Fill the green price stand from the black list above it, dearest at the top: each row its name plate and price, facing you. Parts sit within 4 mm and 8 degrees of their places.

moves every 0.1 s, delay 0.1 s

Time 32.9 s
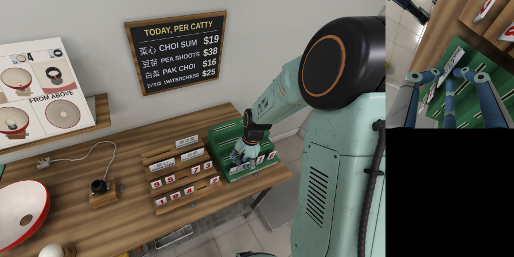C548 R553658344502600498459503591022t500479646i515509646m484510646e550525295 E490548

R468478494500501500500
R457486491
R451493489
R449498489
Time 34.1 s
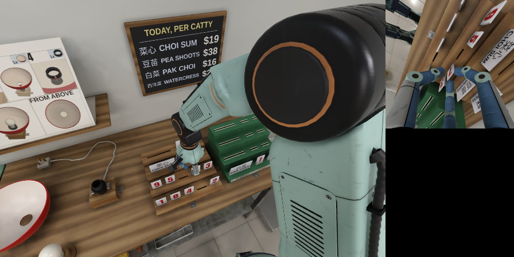C548 R496649331502600499462501592023t500480647i516509647m483510646e528522285 E490548

R449501489500501501500
R451502490
R456506491
R464511492
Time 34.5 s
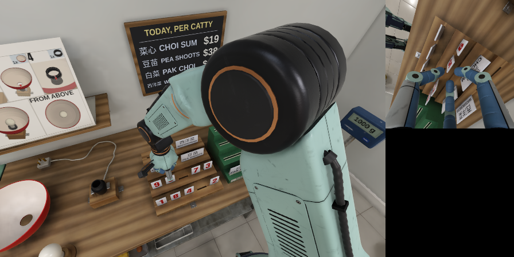C548 R473649327502600500463501593023t500480647i517509647m483510646e518526285 E490548

R479513495
R491512498
R498509500
R500506501501500501500
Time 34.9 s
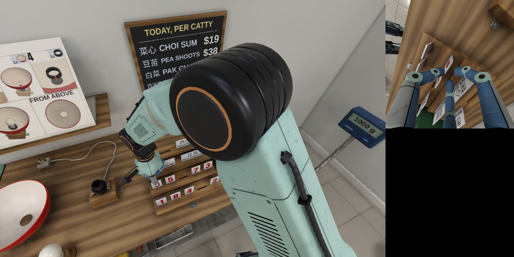C548 R463654324501600499463501593023t500480647i517509647m483510646e511530286 E490548

hold
hold
hold
R500509500t500505500i496498500m503497500
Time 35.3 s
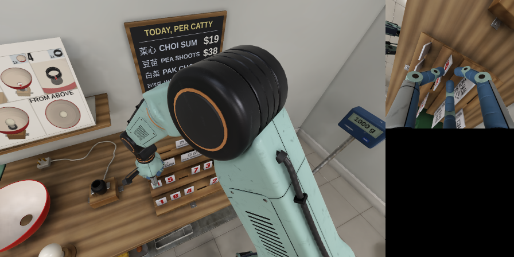C548 R462656324500600500463500593023t500480647i517509647m483510646e510531287 E490548

R499517500
R499516500t500505500i495497500m504497500
R500511500t500505500i495497500m504498500
R501507499t500505500i495497500m504498500
